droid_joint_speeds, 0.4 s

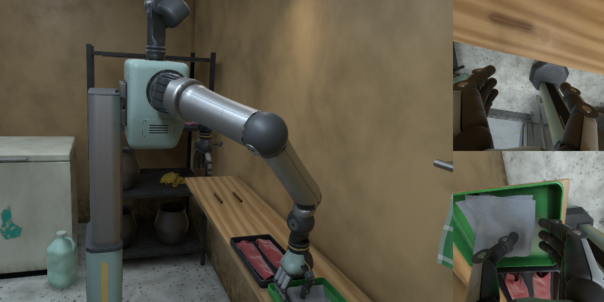R joints 77 68 -121 98 -46 -11 -61, 409 -432 38, 4 1 -100, -100 3 -4, 34, tips 0 -26 145, 23 25 147, 0 25 147, -23 25 147. L joints 99 83 -119 129 -72 -12 -128, 338 386 186, 1 -1 -100, 14 -99 1, 110, tips 0 65 145, 23 -63 147, 0 -63 147, -23 -63 147. Torso joints 931. Base. Camera -122 -1311 691, 31 92 -23, 95 -30 6

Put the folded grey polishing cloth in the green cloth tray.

[0.12, 0.04, 0.05, 0.07, -0.23, 0.05, 0.05, 0.67, 0.000, -0.012, 0.000, 0.000, 0.011, 0.000, 0.000, 0.011, 0.000, 0.000, 0.011, 0.000, 0.00, 0.00, 0.00, 0.00, 0.00, 0.00, 0.00, 0.13, 0.000, 0.000, 0.000, 0.000, 0.000, 0.000, 0.000, 0.000, 0.000, 0.000, 0.000, 0.000, 0.000, 0.000, 0.000, 0.000]
